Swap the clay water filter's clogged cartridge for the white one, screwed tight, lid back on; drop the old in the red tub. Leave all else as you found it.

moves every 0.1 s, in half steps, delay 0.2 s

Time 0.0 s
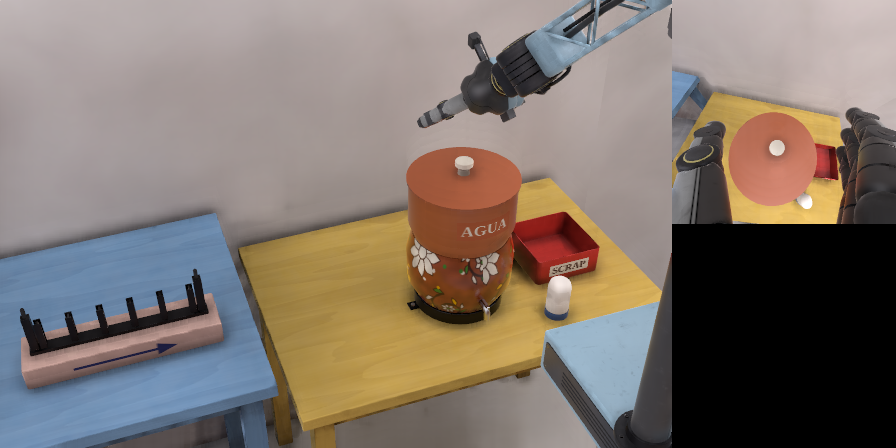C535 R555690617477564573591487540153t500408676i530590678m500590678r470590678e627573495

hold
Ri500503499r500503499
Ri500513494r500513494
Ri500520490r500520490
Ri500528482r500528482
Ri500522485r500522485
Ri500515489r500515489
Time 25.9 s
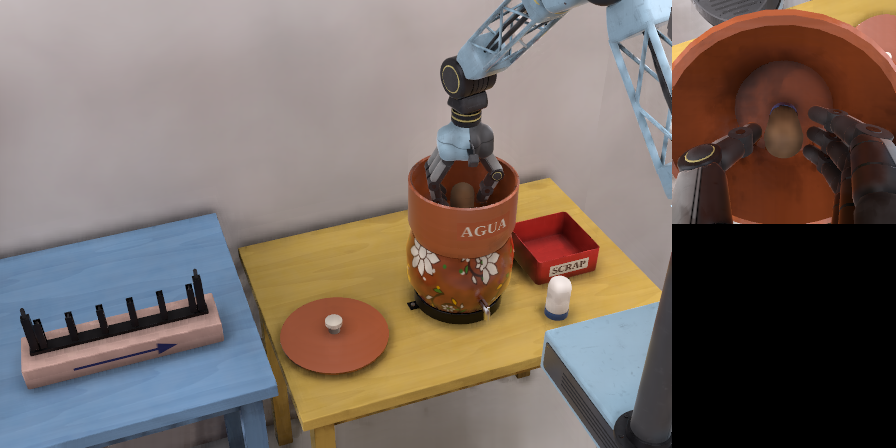C535 R554745622500600500400500509061t500458676i530540678m500541679r470540678e597597549

R500498500500600500500
R500500500500600500500
R500500498500602500500
R502500500500602498500
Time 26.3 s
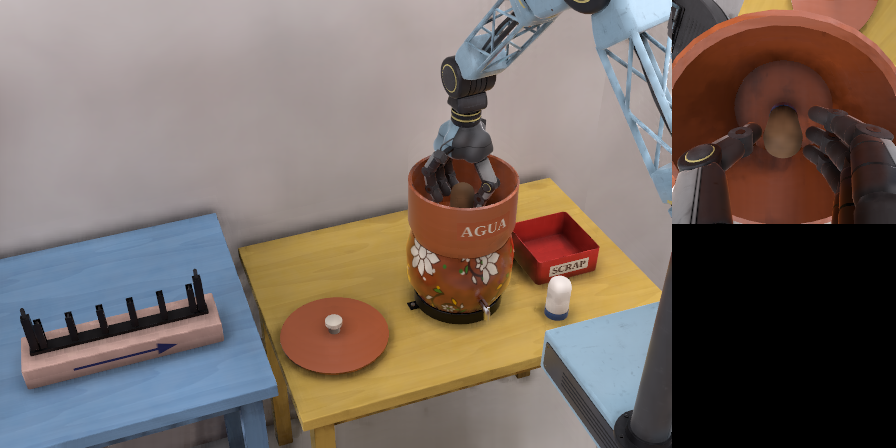C535 R554745622500600500439500579059t500458676i530540678m500540679r470540678e588598544

R500500500500602498500e456510477
R498498500500600500500
R500498500502600500500
R502500500502602500500
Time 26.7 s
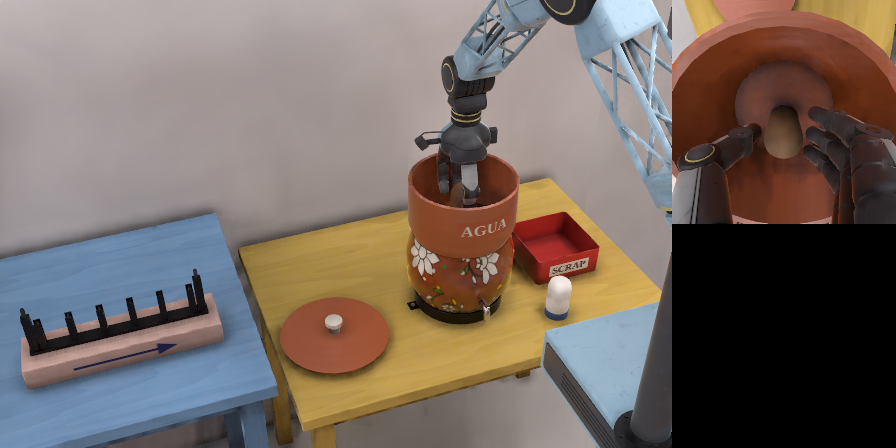C535 R554745622500600500508500600059t500458676i530540678m500540679r470540678e580599539

R500500500500602500500
R498500500500596500500e453516479
R500500500500564498500
R500500500500526498500
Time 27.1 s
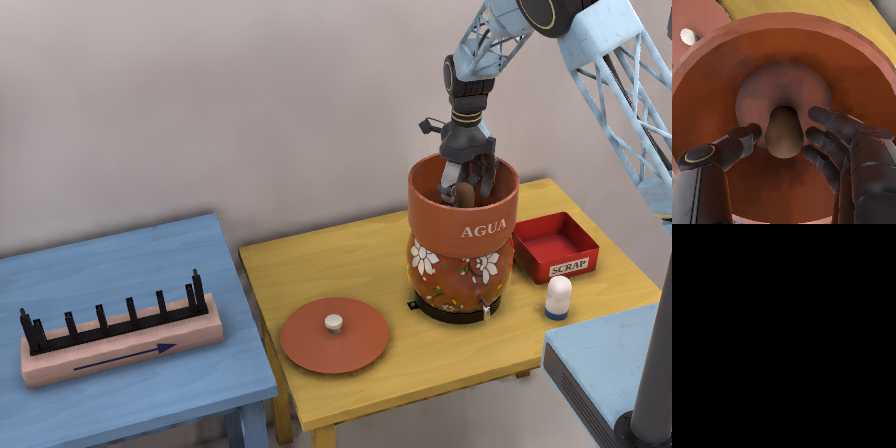C535 R554745622499600500566500575059t500458676i530540678m500540679r470540678e574601536

R502500500500504500500
R502500500
Rt500502500i500499500m500498499r500499500
Rt500505500i500495500m500494499r500496500
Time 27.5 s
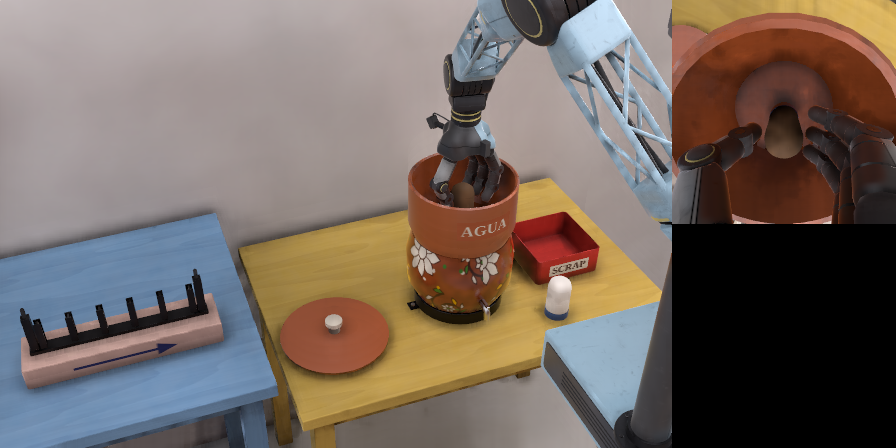C535 R554745622500600500579500561059t500458676i530540678m500540679r470540678e570603534

Rt500508500i500492500r500492500
R500500500500498500500t500505500i500495500m500495500r500495500
R500500500t500505500i500495500m500496500r500496500
R500500500500498500500t500505500i500496500m500501500r500496500
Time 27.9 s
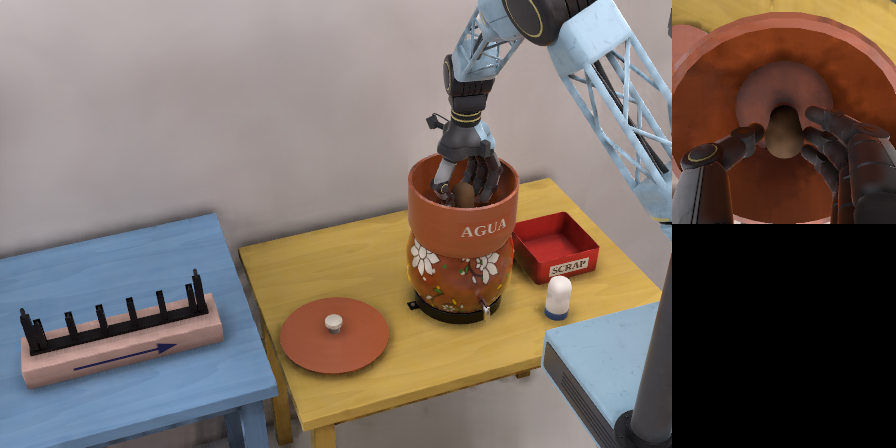C535 R554745622500600500579500561049t500463676i530534678m500535678r470534678e570603534

R500500500500494500500t500507498m500497499
R500500500500462500500t500515496i500494499m500493499r500494499
R502500500500424500500t500520494i500492498m500488498r500492498
R504498502500402500500t500517495i500494498m500489498r500494498
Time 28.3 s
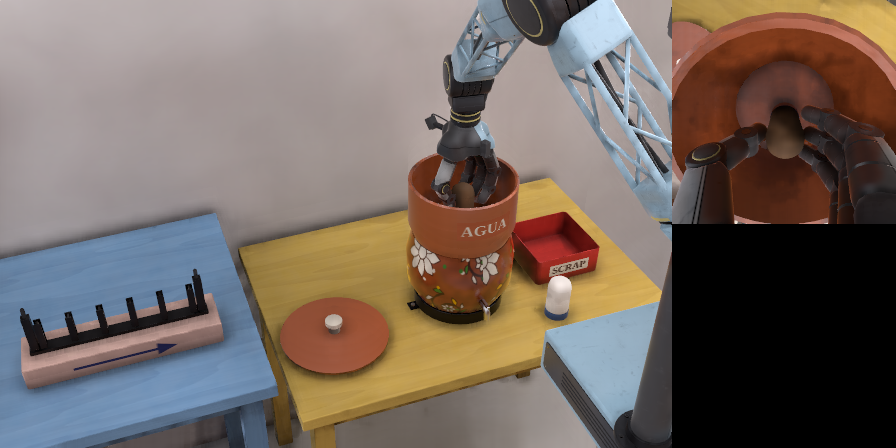C535 R554746621500600500572500569046t500467676i530529678m500536678r470530678e571602535

R504498502500398500500i500495499m500487498r500495499
R504498504500398502500t500512497i500499500m500489498r500499500
R504498504500396502500t500510498i500501501m500491499r500501501
R502498506498396500500t500508498i500503501m500492499r500503501
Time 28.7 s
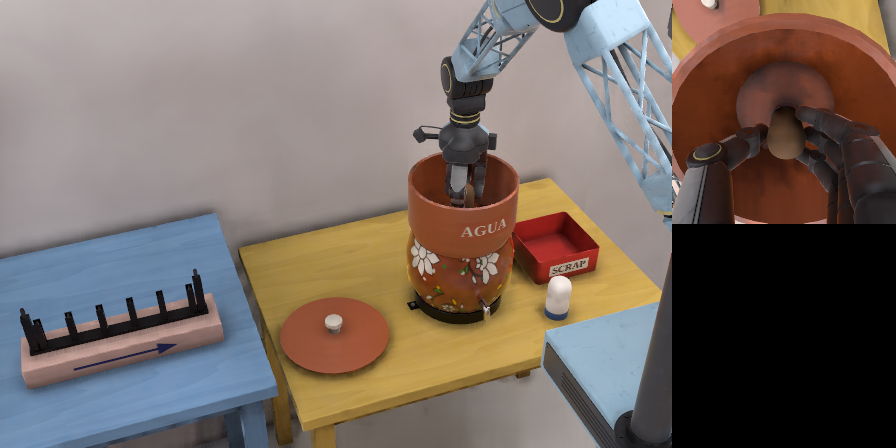C535 R554745621500600500510500600045t500468675i530523676m500536678r470524676e580599539

R500500506498398500500t500508498i500503501m500493499
R500500504500398500500t500507498r500503500e535496521
R500500504500396502500i500502500
R500500504500396500500r500501500
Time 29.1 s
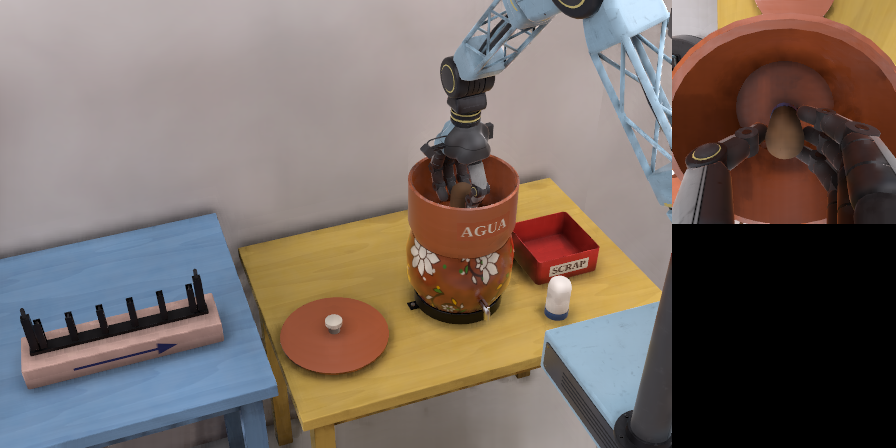C535 R554745621500600500440500580045t500466676i530526677m500535678r470526677e588597543

R500500504498398500500t500509498
R500500504500398500500t500511497i500499500m500493499r500499500
R498500504500396502500t500512497m500492499r500498500e533500520
R498500502500396502500
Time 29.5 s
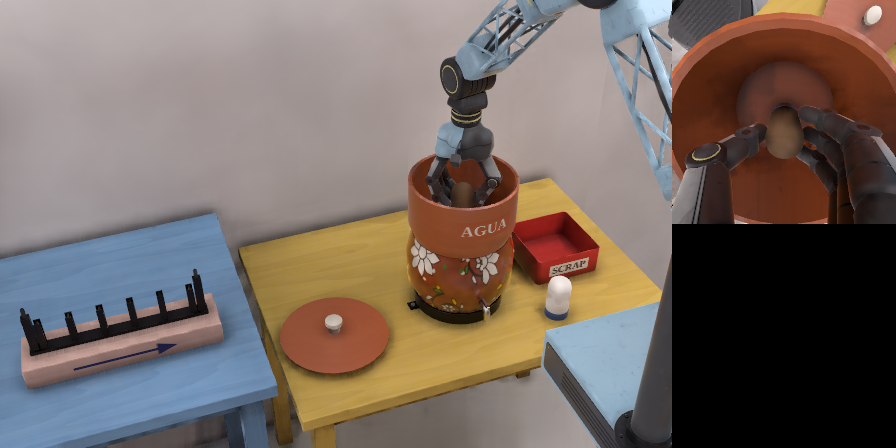C535 R555745621501600500402500520045t500466676i530527677m500534678r470527677e595597548

R498500502498398500500r500499500
R498500502500398500500t500511497
R496500502500396500500t500510498r500501501
R496500500500396500500t500508498i500501500m500493498
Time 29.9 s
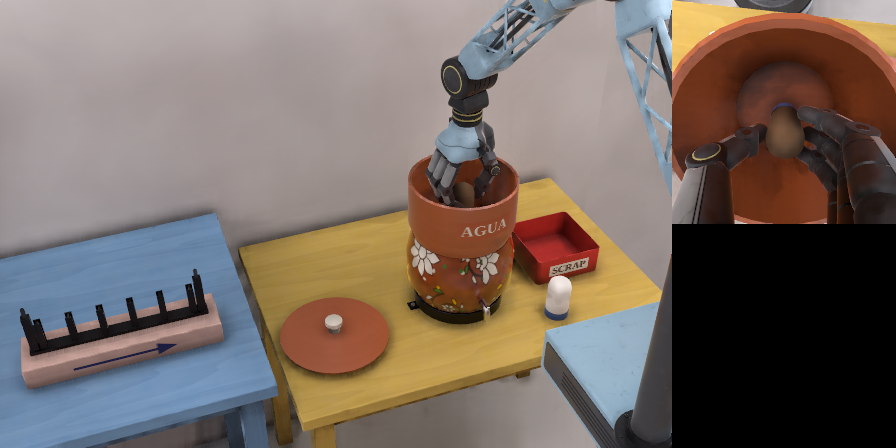C535 R555745622500600500414500449045t500467676i530526677m500535678r470526677e603597552

R496502500498396500500
R496502500498398500500t500507498m500493499r500501500
R498500500500398500500i500501500
R498500498500396502500m500493499e533508518
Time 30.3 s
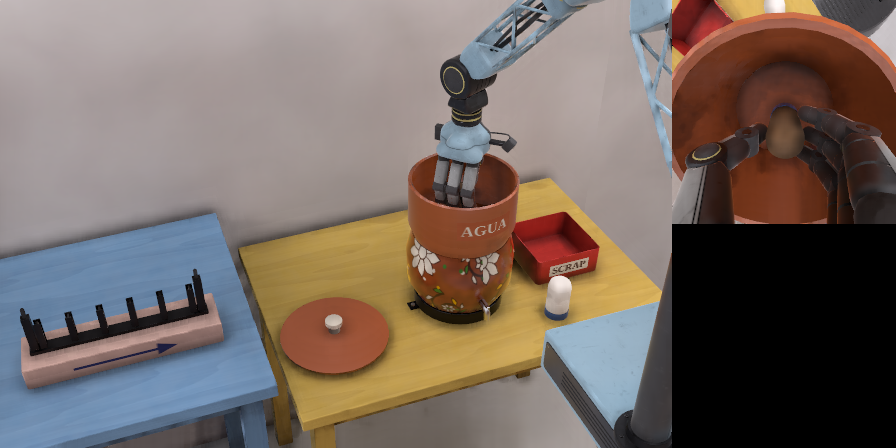C535 R555745622500600500462500407045t500467676i530526677m500535678r470527678e608598555

R498502498498396502500t500508498
R498502498498400500500
R498502498500430500500t500509498i500499500m500492499r500499500
Rm500492498
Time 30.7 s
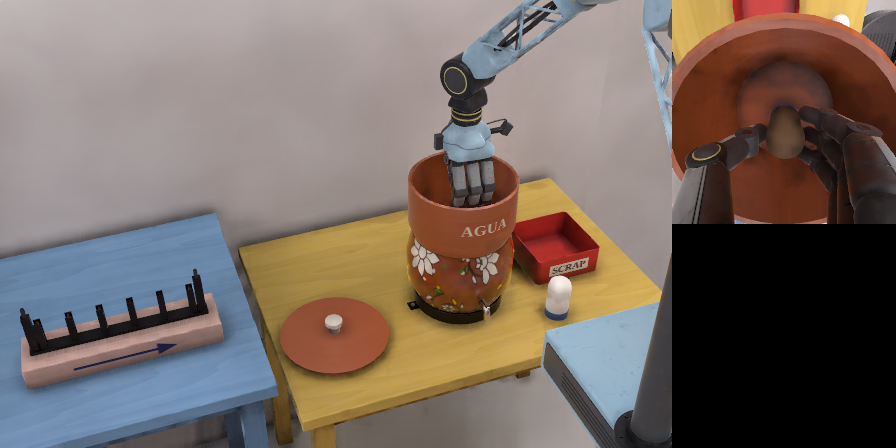C535 R554745622500600500534500406045t500467676i530527677m500535678r470528677e615599560

R500502496500494500500
hold
Rt500507499m500493499
Rt500503500m500497500
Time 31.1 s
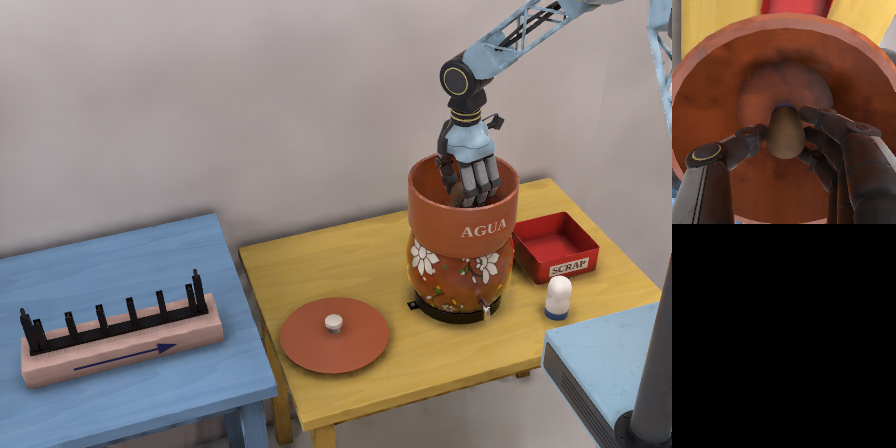C535 R554745622500600500554500416045t500467676i530526677m500535678r470527677e619601562

R500500496500502500500t500499500m500501500
Ri500501500r500501500
R500502498500504500500i500502500m500501500r500502500
R500502498t500500499m500501500
R500502498500504500500t500498500i500503500m500503500r500503500
R500500498500534500500t500494500i500508500m500506500r500508500
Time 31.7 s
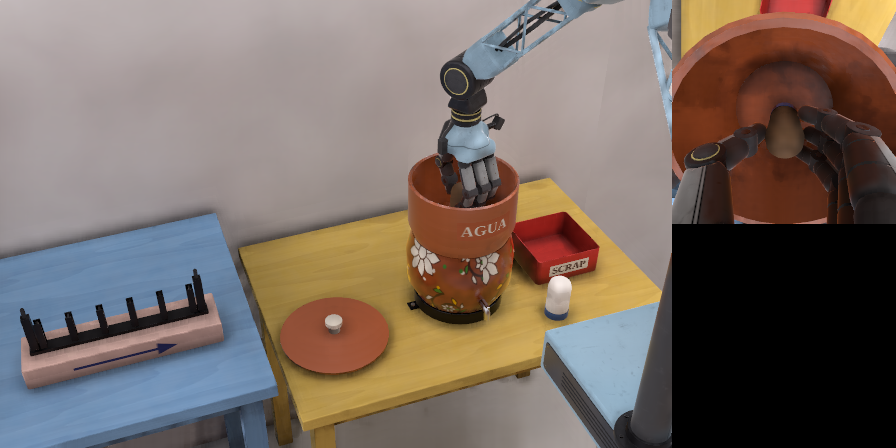C535 R554745622500600500553500415048t500465676i530527677m500536678r470528677e619600562

R500500500500572500500t500492500i500510501m500506500r500510501
R500498500500596500500t500493500i500509501m500503500
R500498500500602500500t500497500i500506501
R500500500500602500500m500498500r500503500
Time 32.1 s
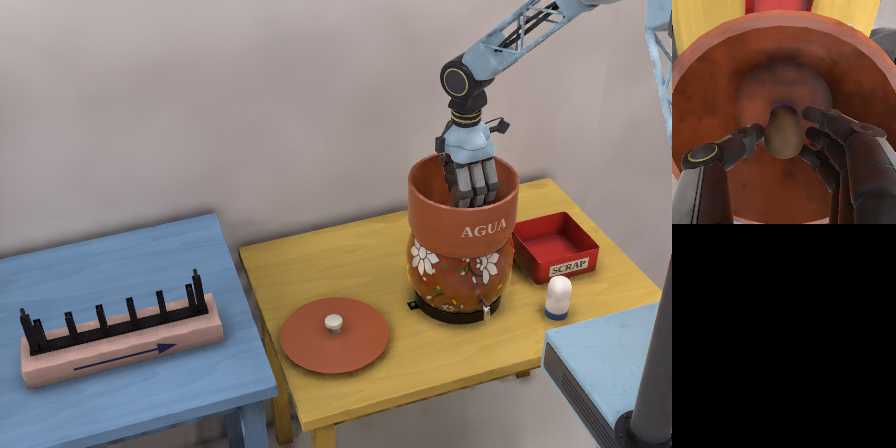C535 R554745622500600500530500405057t500461676i530533677m500541678r470534678e616600560

R500500502500602500500t500501500
R500498500500602498500
R500498500500602498500
R500500500500602500500e458496475
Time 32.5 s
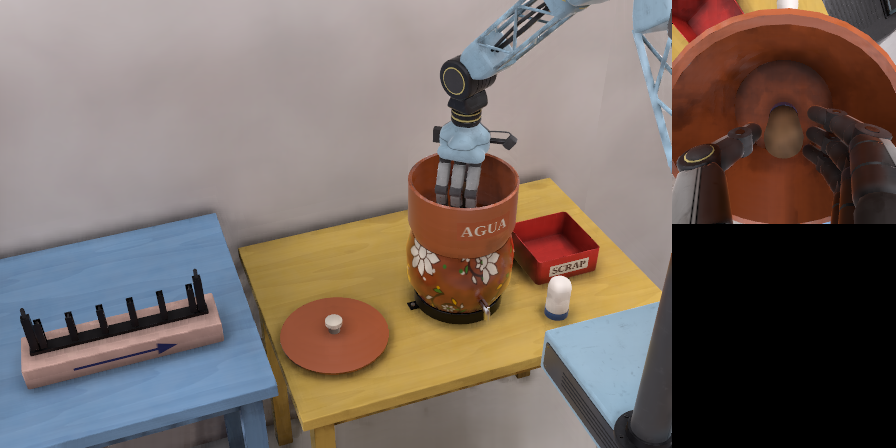C535 R554745622500600500459500409060t500457676i530539678m500541678r470539678e609598556

R500500500502602500500
R500500500502602500500
R500500498500600500500
R502500500500600500500
